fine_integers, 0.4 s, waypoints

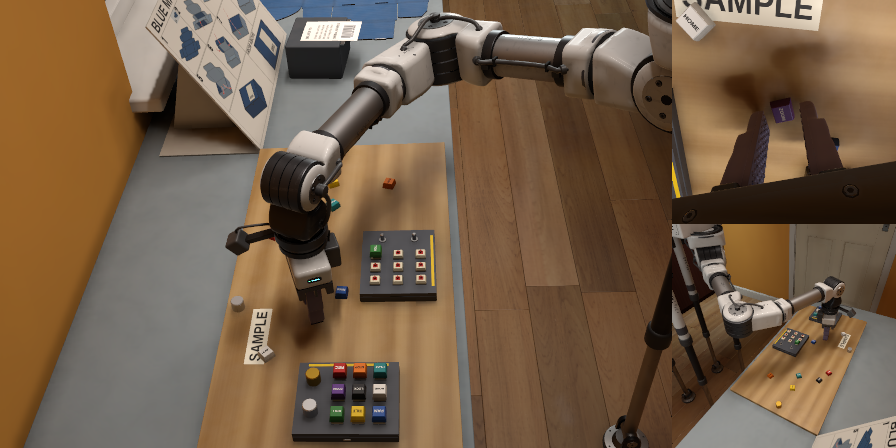R 719 98 41, 0 0 -100, 31 -95 0, 27. Base. Camera 570 855 885, 10 -73 -67, -99 -5 -9
71852,9838,4097,31007,4848,22,2673,0,0,0

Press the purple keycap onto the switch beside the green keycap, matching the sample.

71790,9906,2645,31006,4853,22,2673,-4,-20,-2
